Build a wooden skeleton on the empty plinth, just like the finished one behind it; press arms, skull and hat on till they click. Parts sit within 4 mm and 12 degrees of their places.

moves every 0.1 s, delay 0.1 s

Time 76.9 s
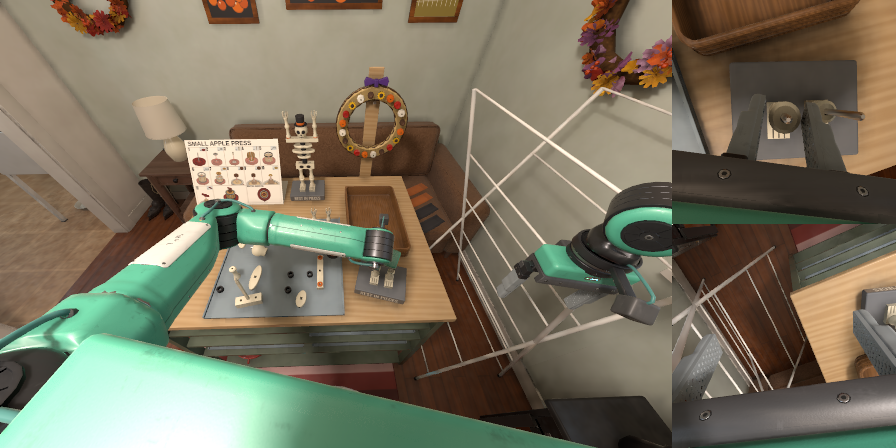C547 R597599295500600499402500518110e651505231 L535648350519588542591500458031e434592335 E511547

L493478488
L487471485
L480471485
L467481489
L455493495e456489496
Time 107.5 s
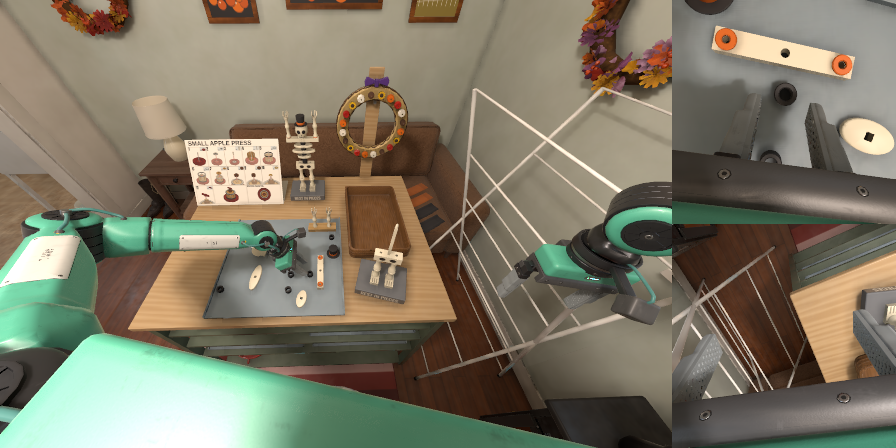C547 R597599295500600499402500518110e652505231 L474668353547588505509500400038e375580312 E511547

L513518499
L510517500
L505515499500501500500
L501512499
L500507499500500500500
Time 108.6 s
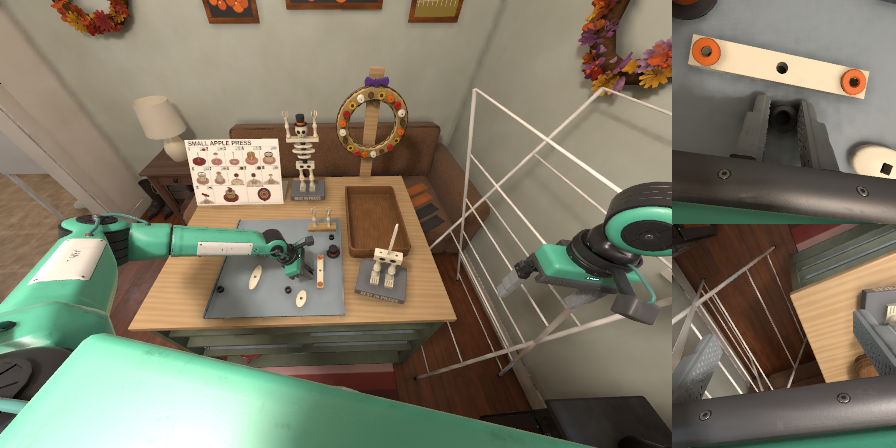C547 R597599295500600499402500518110e652505231 L479678353547588504508500400021e381586315 E511547

hold
hold
L500498499
L501488499
L503476499
L513467498500501500500
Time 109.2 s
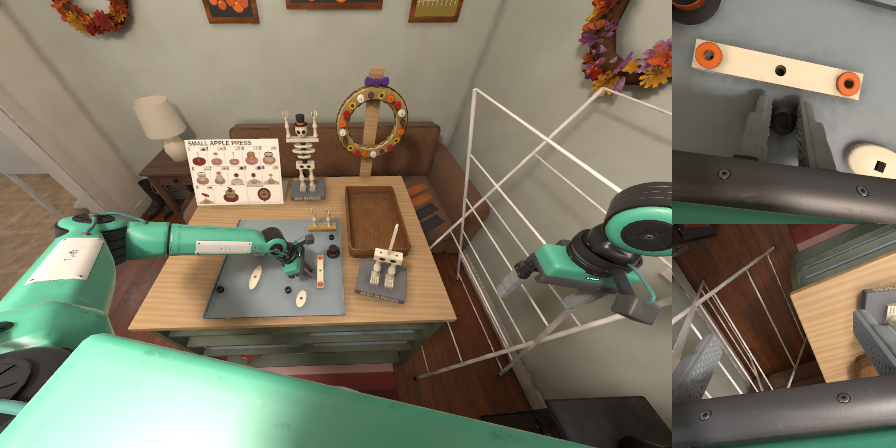C547 R597599295500600499402500518110e652505231 L479675353547588504508500400021e381585315 E511547

L524462497500503500500
L531460497500504500500e513483516
L533460497500505500500e516482518
L532461496500505500500
L532460496500504500500
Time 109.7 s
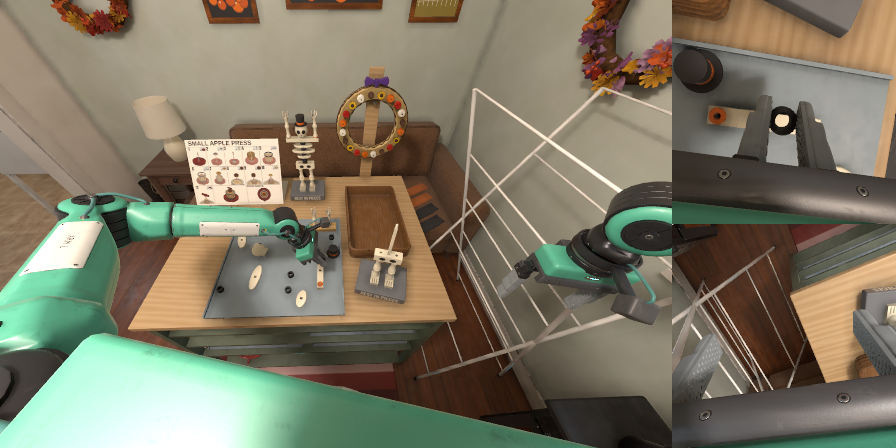C547 R597599295500600499402500518110e651505231 L493653352547588501502500400021e384577321 E511547

L531460496500504500500
L531461496500504500500
L532460496500504500500
L532460496500504500500e525481516
L531461496500504500500e525479515
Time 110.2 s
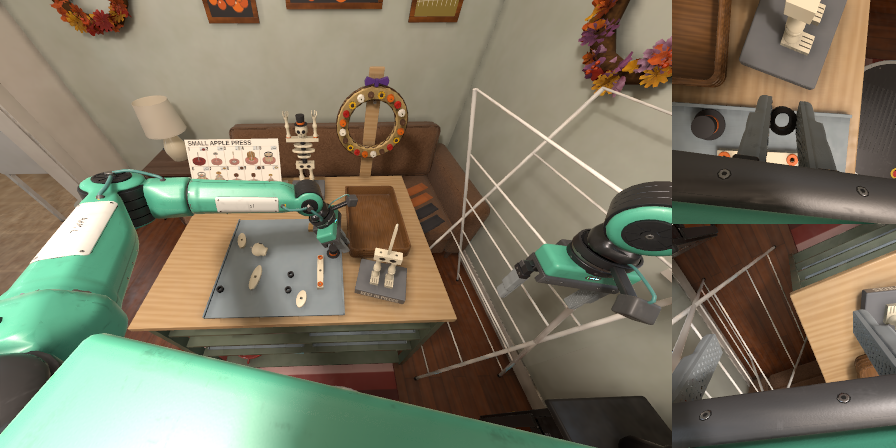C547 R597599295500600499402500518110e651505231 L511631351547588497494500400021e395570330 E511547

L531461496500504499500e527479514
L531460496500504499500
L531460496500504500500
L531461496500504500500
L528464496500504500500
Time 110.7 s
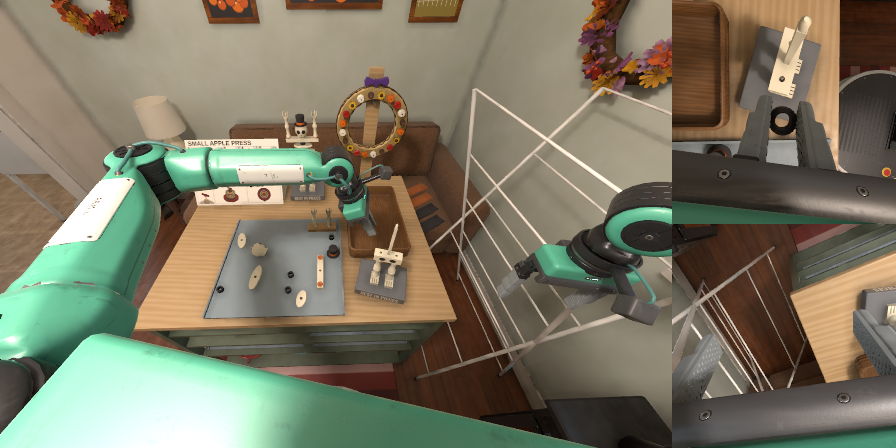C547 R597599295500600499402500518110e651505231 L528610350546588494486500401021e410560337 E511547

L522472497500503499500
L514482497500502499500
L505491498
L500497499
hold
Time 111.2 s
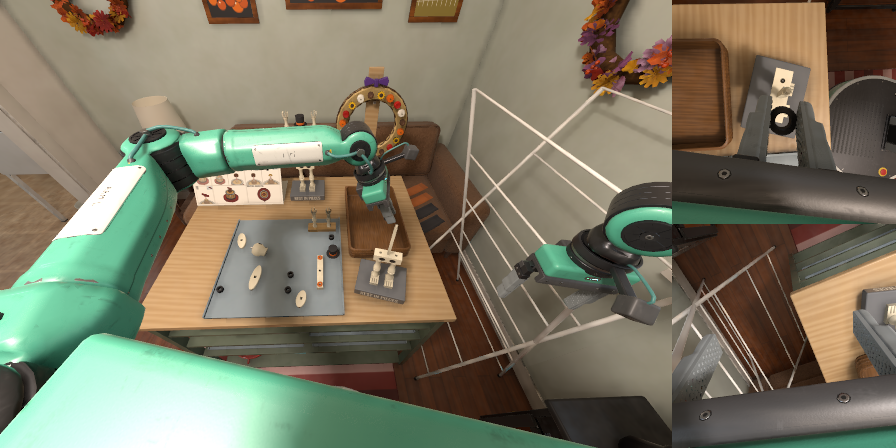C547 R597599295500600499402500518110e651505231 L536599349546588492482500402021e420554340 E511547

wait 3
L498501499
hold
L498501499
L498501499
hold
hold
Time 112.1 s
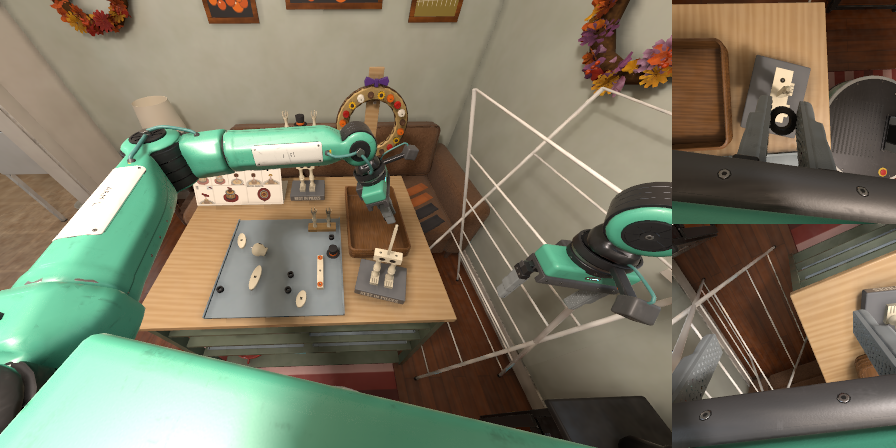C547 R597599295500600499402500518110e651505231 L536599349547588492482500402021e420554340 E511547

L504501497
L510502496
L512503495
L511503495
L508503496
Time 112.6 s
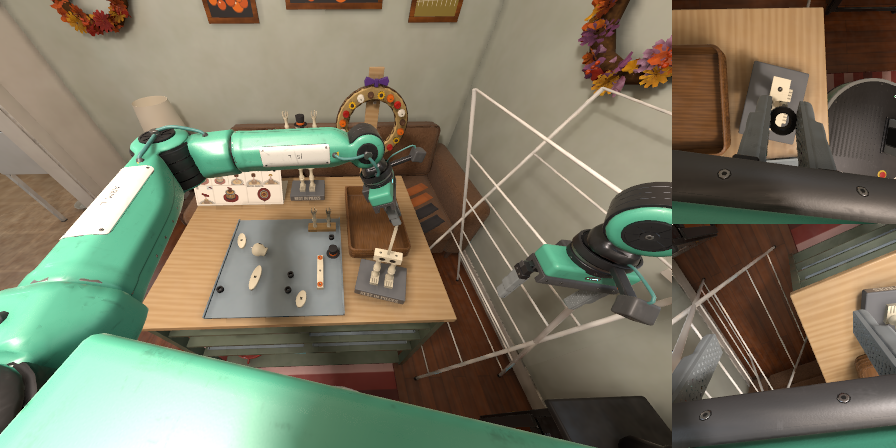C547 R597599295500600499402500518110e651505231 L540599348546588492482500402021e423554341 E511547

L504504498
L501506499
L500507499
L499509499
L499510499
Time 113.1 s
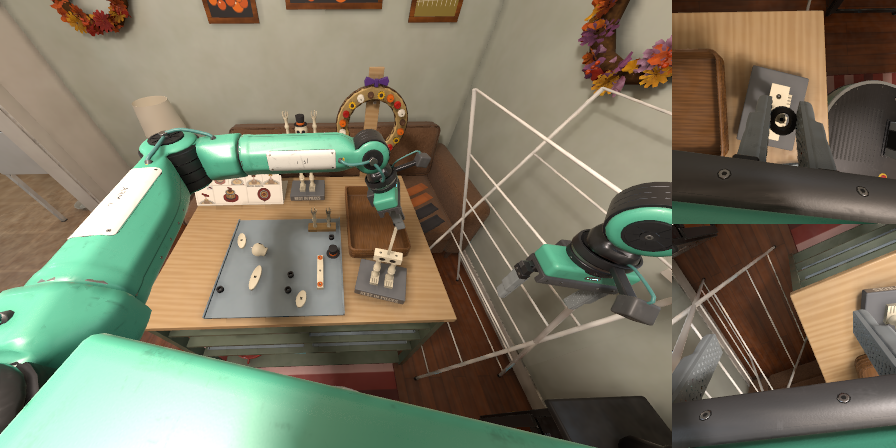C547 R597599295500600499402500518110e651505231 L543602347547588492482500402021e426556341 E511547

L498511499
L498510499
L498507499
L499503499
hold
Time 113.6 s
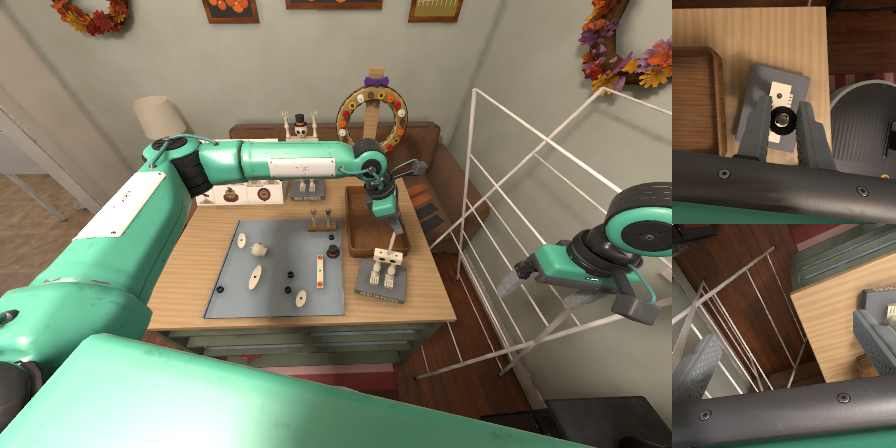C547 R597599295500600499402500518110e651505231 L543607347547588492482500402021e426558341 E511547

hold
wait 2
L498517499e501503500
L498534499
L499544499
L499547500
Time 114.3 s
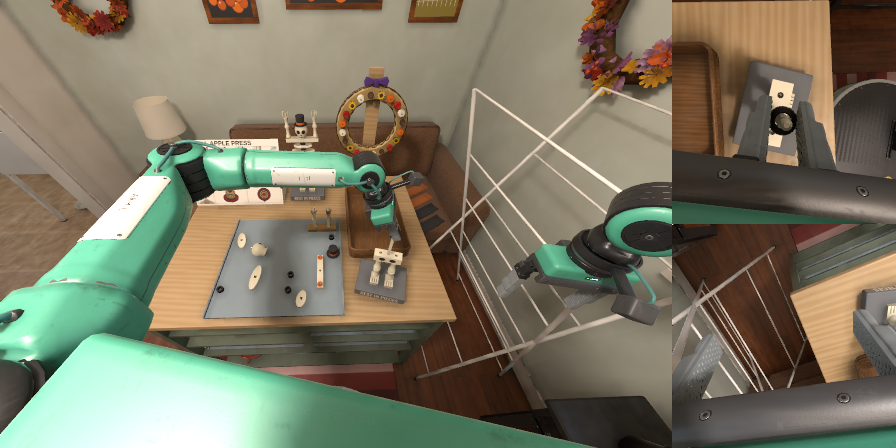C547 R597599295500600499402500518110e651505231 L543616347547588491482500402021e426561341 E511547

L499545499
L498538498
L498526499
L499512500
L499505499
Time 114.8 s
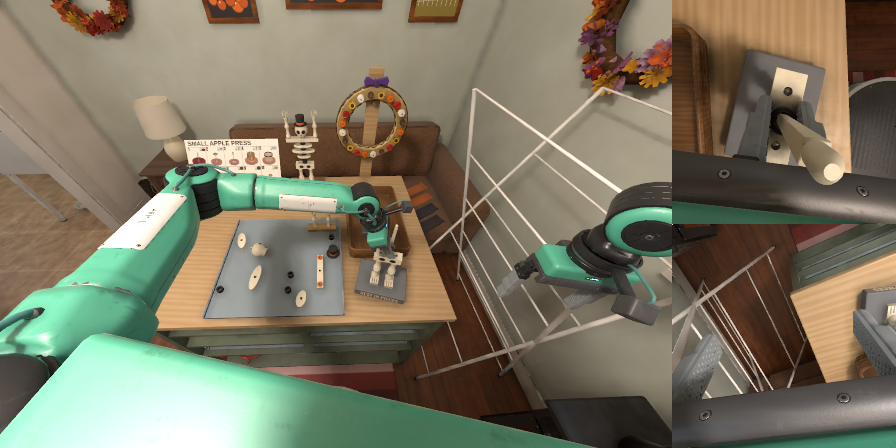C547 R597599295500600499402500518110e651505231 L543635347547588491482500402021e427573340 E511547

hold
hold
hold
L498502499500500501510
hold
L499502499
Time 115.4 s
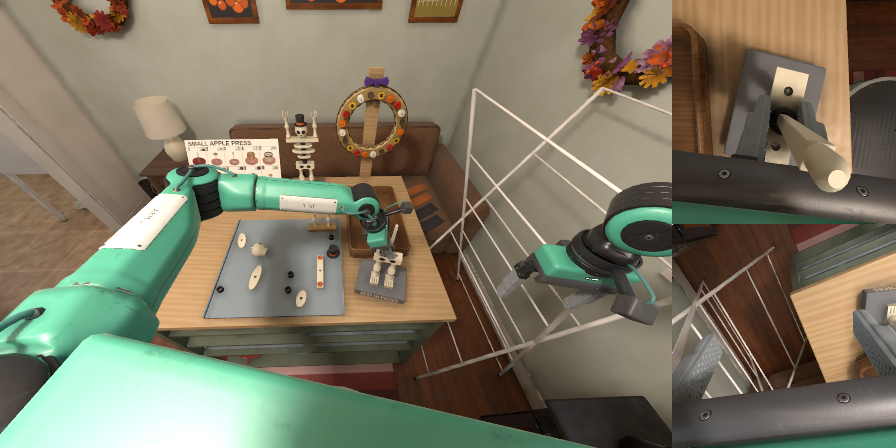C547 R597599295500600499402500518110e651505231 L543635347546588492482500402031e427573340 E511547

hold
hold
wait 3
L499500500
hold
hold
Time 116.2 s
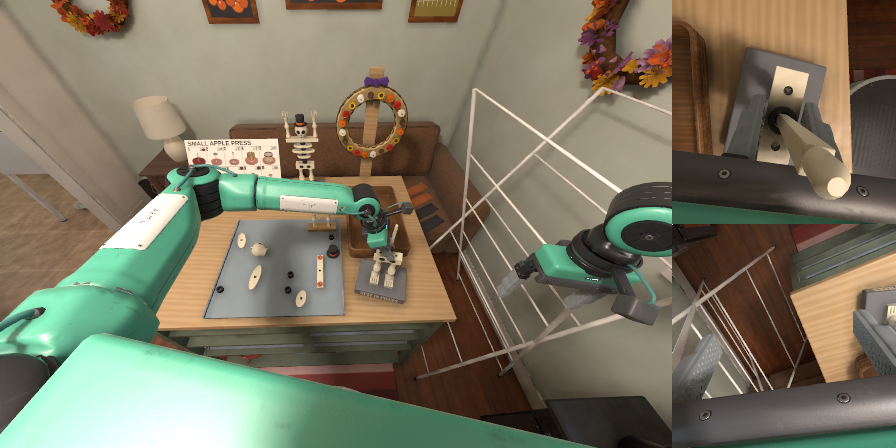C547 R597599295500600499402500518110e651505231 L543636347546588492482500402031e427573340 E511547

L499500499
hold
L498498499
L493489500
L486479502
L479474506500498499500
L474476512500494500500
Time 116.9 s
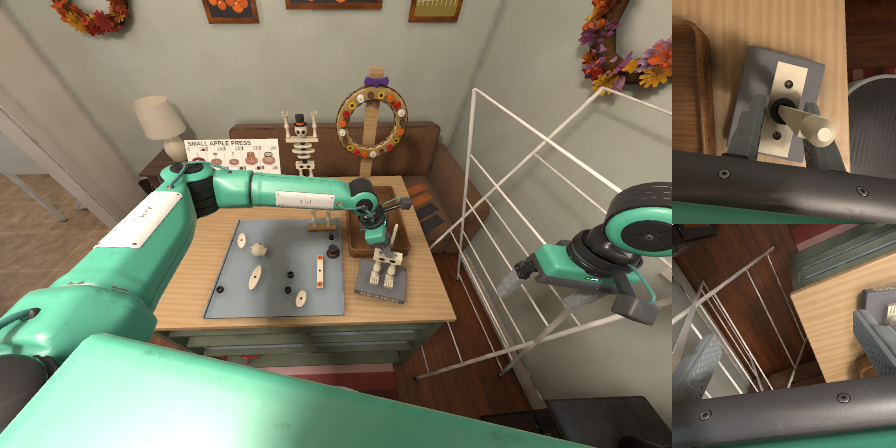C547 R597600295500600499402500518110e651505231 L540631347546588492482500402031e424570340 E511547

L472493519500489500500e475488496
L472513525500485500500
L473525528500483500500
L474529528500482500500
L474529528501482500500
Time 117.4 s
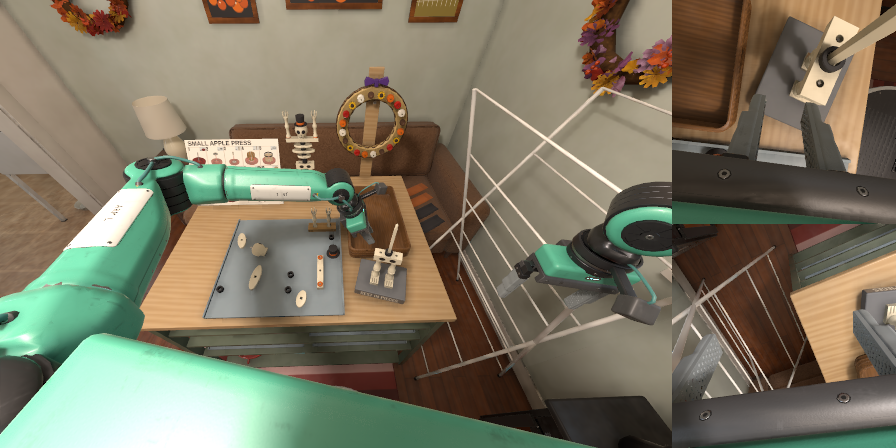C547 R597599295500600499402500518110e651505231 L526630359547588502504500400031e412568337 E511547

L475528527501482500507
L474529527500482500500
L474530527500482500500
L474529527501482500500
L474529527501482500500
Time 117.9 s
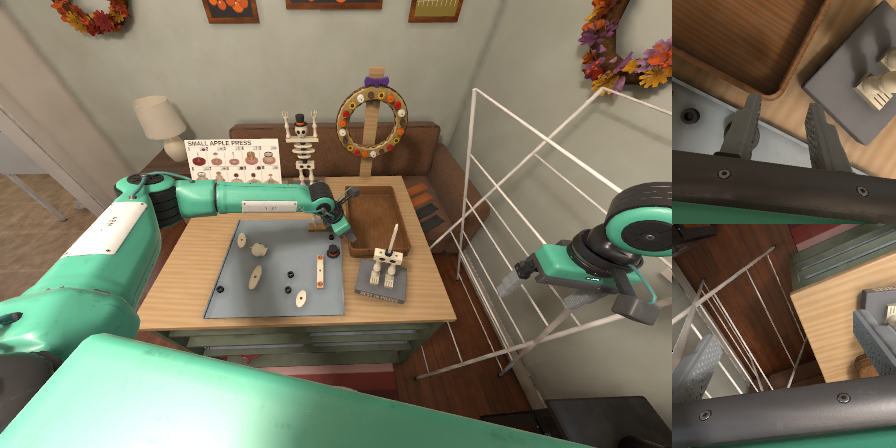C547 R597599295500600499402500518110e651505231 L512646374543588517538500407038e405575333 E511547

L475528527501482500500
L474528527501482500500
L474528526500483500500e500509497
L476526524500484500500e502508498
L481521520501487500500
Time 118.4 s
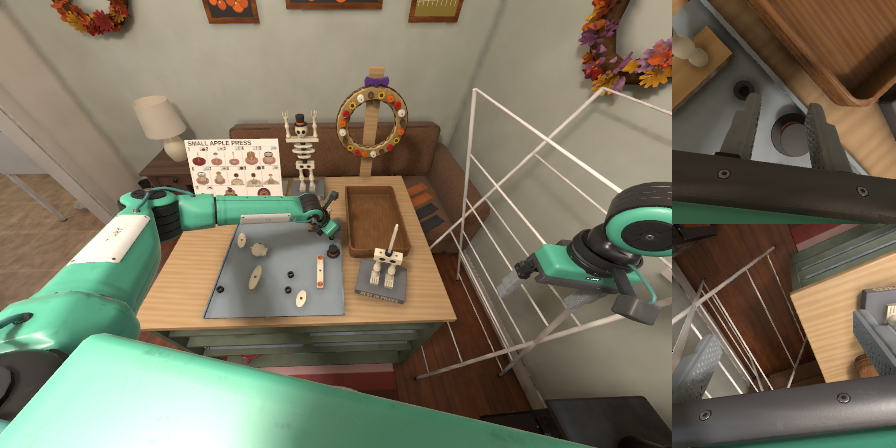C547 R597599295500600499402500518110e651505231 L499662389535589531566500425038e403582331 E511547

L487514512501491500500
L494506505
L498502501500498500500
hold
hold
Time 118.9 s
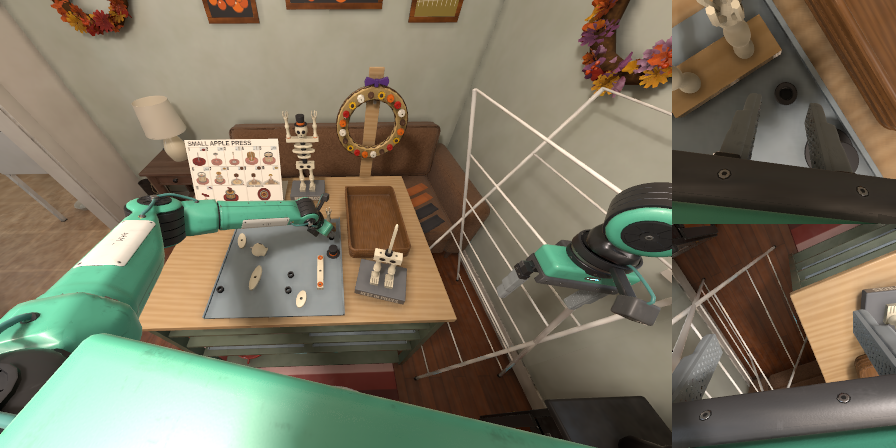C547 R597600295500600499402500518110e651505231 L493668395530588536576500435038e404585330 E511547

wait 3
L500500499
hold
L500501499
L500501499
hold
L502504501500500500496
L506511505
L509516508
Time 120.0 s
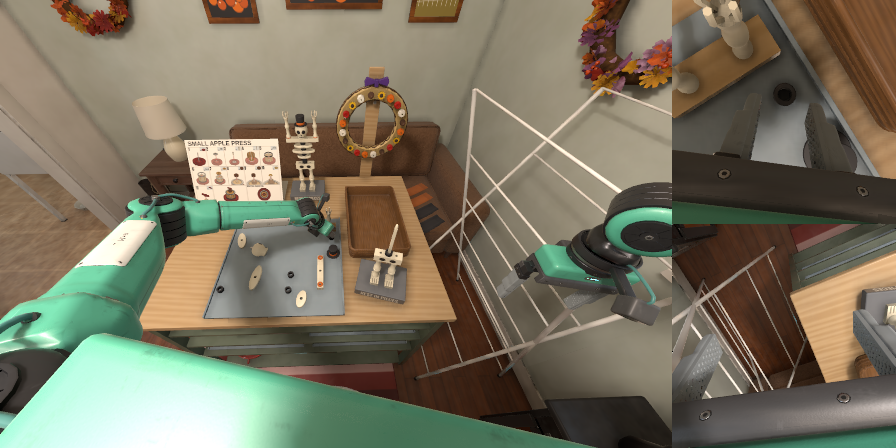C547 R597600295500600499402500518110e651505231 L493668395530588536577500436038e405586330 E511547

L508517508
L505515505501501499500
L501514501
L499510499
hold
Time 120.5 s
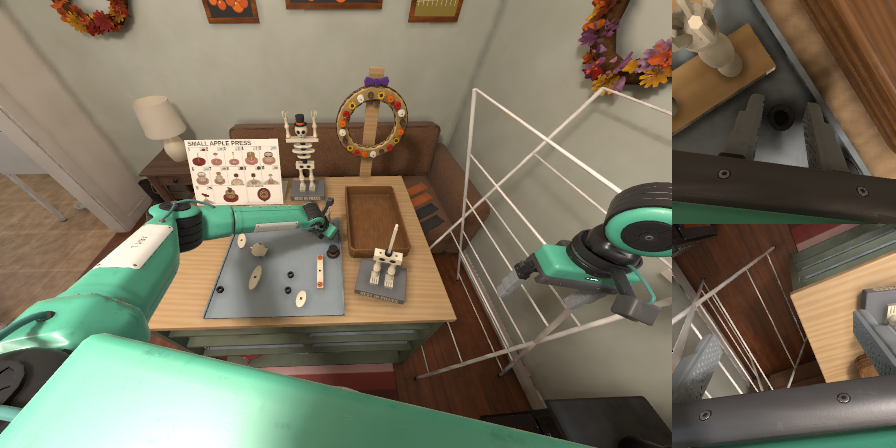C547 R597600295500600499402500518110e651505231 L497677398531588536576500435034e411591330 E511547

hold
hold
L500501500500500500477
hold
hold
hold
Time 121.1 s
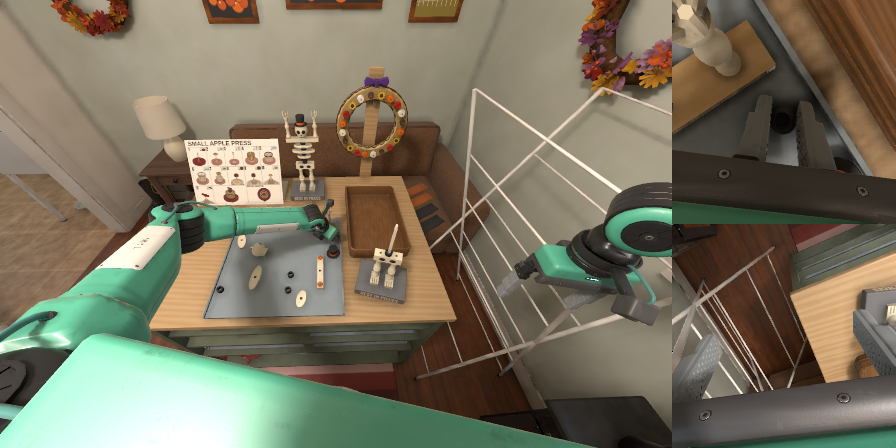C547 R597600295500600499402500518110e651505231 L497678399531588536576500435021e412591331 E511547

hold
L499500499
L499493498
L500481498
L505470492500502500500e493481505
L513464481500505500500e493478506
L519461474500507500500
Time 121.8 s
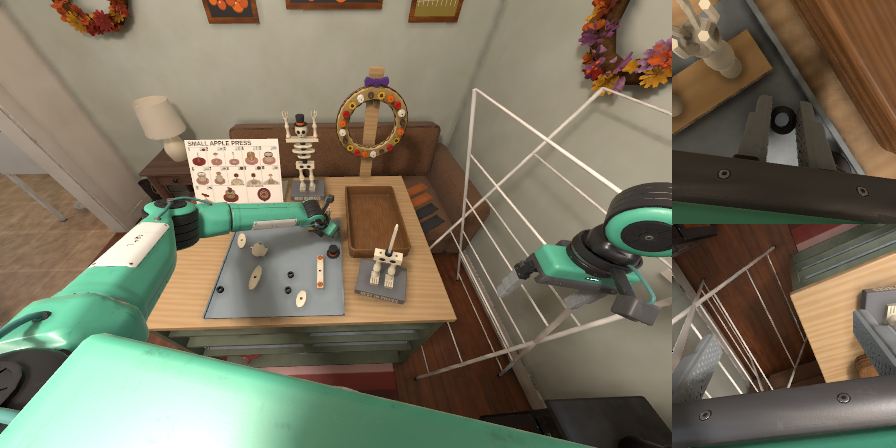C547 R597600295500600499402500518110e651505231 L498671397531588535575500434021e409587331 E511547

L520461472500508500500
L521461471500508500500
L521461471499508500500
L521461471499509500500
L521461471500509500500e505477507
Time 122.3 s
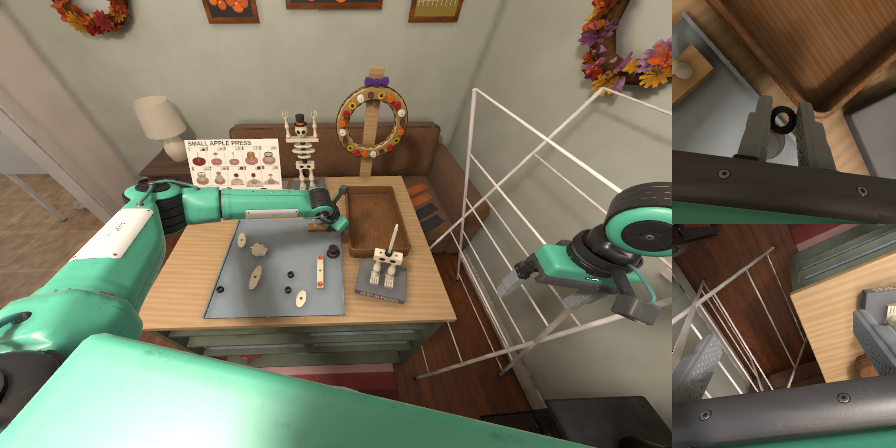C547 R597599295500600499402500518110e651505231 L509649383536588531565500424021e407578333 E511547

L521461471500508500500
L521461471499508500500
L521461471499508500500
L521460470500509500500
L520461470500508500500
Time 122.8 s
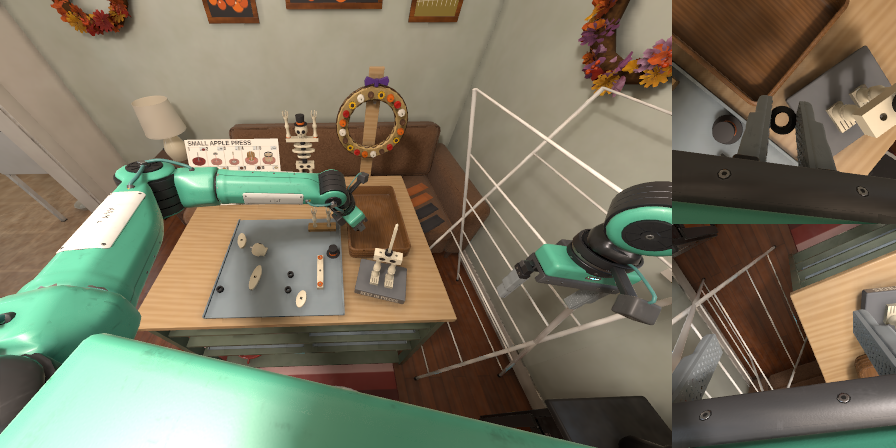C547 R597599295500600499402500518110e651505231 L521627368540588525552500415021e409567336 E511547

L520461471500508500500e513475506
L521461471500508500500
L520462472500508500500
L517468475499507500500
L512477482499505500500
